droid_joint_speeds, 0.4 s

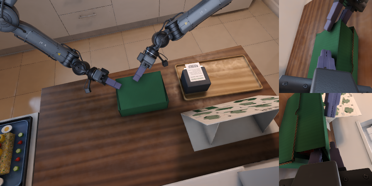R joints 38 41 -120 83 47 13 -19, 373 -90 901, 53 81 -24, 38 3 93, 22. L joints 48 36 -122 104 31 -26 -1, 360 2 930, 52 -65 -55, -74 -3 -67, 0. Torso joints 612. Base. Camera 814 1 1594, -49 1 -87, 14 99 -7

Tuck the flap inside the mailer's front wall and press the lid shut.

[-0.01, 0.00, 0.01, 0.00, 0.01, 0.02, 0.01, 0.47, 0.00, 0.00, 0.00, 0.00, 0.00, 0.00, 0.00, 0.95, 0.000, 0.000, 0.000, 0.000]
